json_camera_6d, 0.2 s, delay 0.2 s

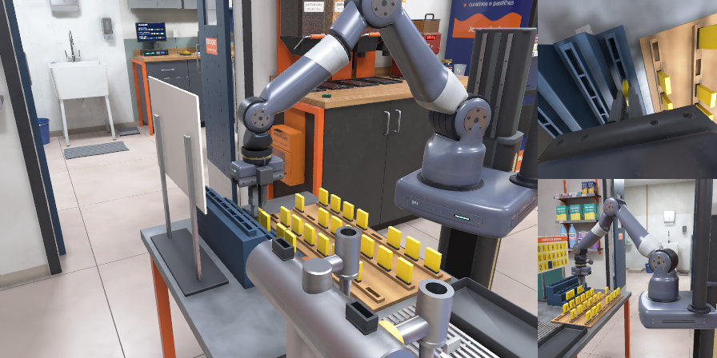R -25 72 973, 1 94 35, 88 -18 45, 7. Base. Camera 1281, -1 -94 -35
{"arm": {"position": [-0.025, 0.072, 0.973], "rotation": [-0.481, -0.302, 0.823, 0.877, -0.176, 0.448], "gripper": 0.007}, "base": [0.000, 0.000, 0.000]}

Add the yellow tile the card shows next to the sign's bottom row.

{"arm": {"position": [-0.026, 0.070, 0.972], "rotation": [-0.481, -0.303, 0.823, 0.877, -0.176, 0.448], "gripper": 0.020}, "base": [0.000, 0.000, 0.000]}
